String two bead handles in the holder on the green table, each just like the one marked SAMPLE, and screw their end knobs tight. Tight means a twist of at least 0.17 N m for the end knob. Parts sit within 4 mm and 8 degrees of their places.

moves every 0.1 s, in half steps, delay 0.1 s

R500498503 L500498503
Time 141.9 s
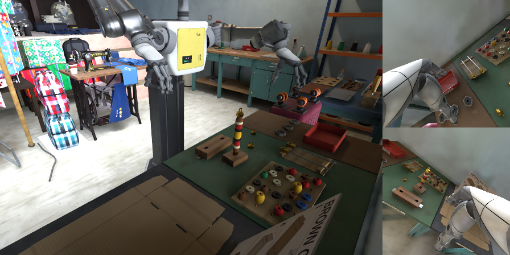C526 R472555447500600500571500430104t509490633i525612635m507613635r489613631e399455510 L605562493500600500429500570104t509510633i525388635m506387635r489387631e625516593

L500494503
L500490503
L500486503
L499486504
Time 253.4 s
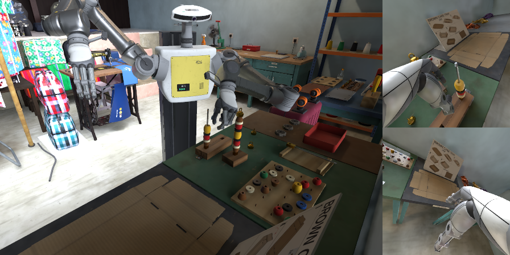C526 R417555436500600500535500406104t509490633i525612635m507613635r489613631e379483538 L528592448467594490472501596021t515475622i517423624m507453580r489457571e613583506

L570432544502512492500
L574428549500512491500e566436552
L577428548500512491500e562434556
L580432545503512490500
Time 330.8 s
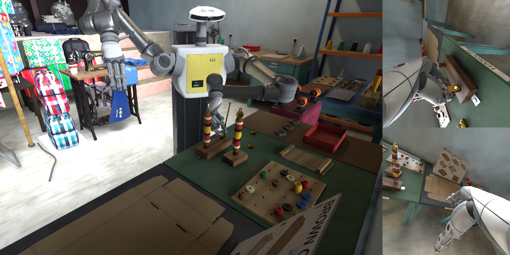C526 R436555456500600500535500406104t509490633i525612635m507613635r489613631e398483558 L536608464555570455567494574004t516464634i518436635m507452567r489454560e613574511

L498506513477500493500
hold
hold
hold
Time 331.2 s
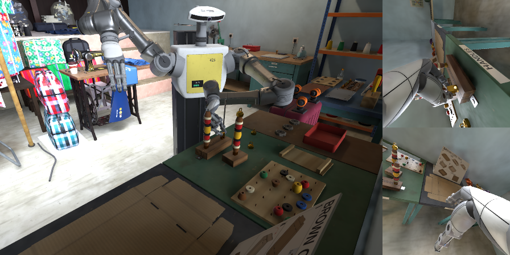C526 R436555456500600500535500406104t509490633i525612635m507613635r489613631e398483558 L536609465558559444567504574003t516464634i518436635m507452567r489454560e611577510

hold
hold
L500498500
L501498498
R501498503
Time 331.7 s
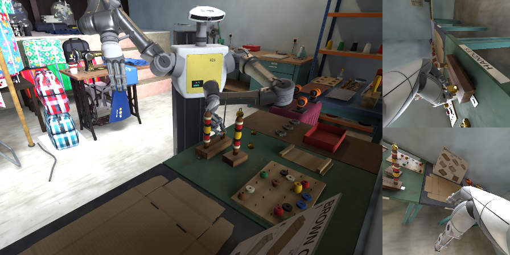C526 R436555456500600500535500406104t509490633i525612635m507613635r489613631e398483558 L536609465559559444567503574004t516464634i518436635m507452567r489454560e611577510

L502498501
hold
hold
L501506503
L503514504
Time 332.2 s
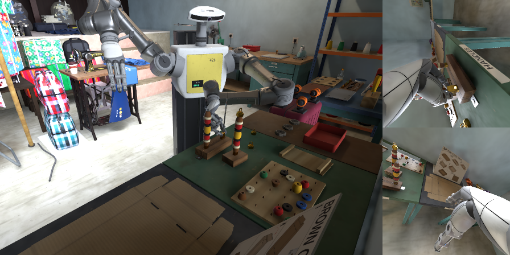C526 R436555456500600500535500406104t509490633i525612635m507613635r489613631e398483558 L536609465559559445567503574004t516464634i518436635m507452567r489454560e611577510

L503520504
L503520504
hold
L502504501
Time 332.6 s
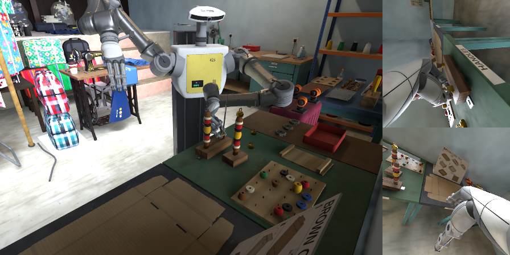C526 R436555456500600500535500406104t509490633i525612635m507613635r489613631e398483558 L536612465559559444567503574003t516464634i518436635m507452567r489454560e611579511

hold
hold
Lt506476491i503522491
Lt502492498i501508498
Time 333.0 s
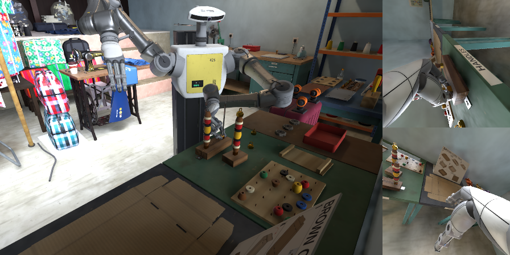C526 R436555456500600500535500406104t509490633i525612635m507613635r489613631e398483558 L536614465559559444567503574003t516464634i518436635m507452567r489454560e611580511

Lt500501500i500499500
hold
Lt500501500
Li500500499
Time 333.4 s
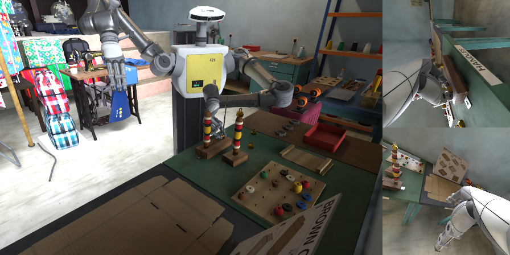C526 R436555456500600500535500406104t509490633i525612635m507613635r489613631e398483558 L536614465559559444567503574006t516465634i518434636m507452567r489454560e611580511

Lt500502500i500498500
Lt499506500i499493500m500501503r500501503
Lt498511499i498488500m500502506r500501506
Lt499509500i499490500m500502508r500501507
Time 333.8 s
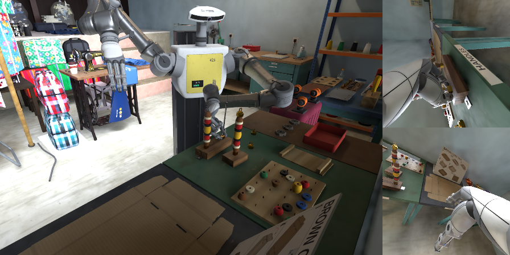C526 R436555455500600500535500406104t509490633i525612635m507613635r489613631e398483558 L536614465559559444567503574009t516467634i518433635m507452567r489454560e611580511

Lt499505500i499495500m500501508r500501506
Lm500499506r500501505
L500496504m500499504r500502504
L493490510r500501503
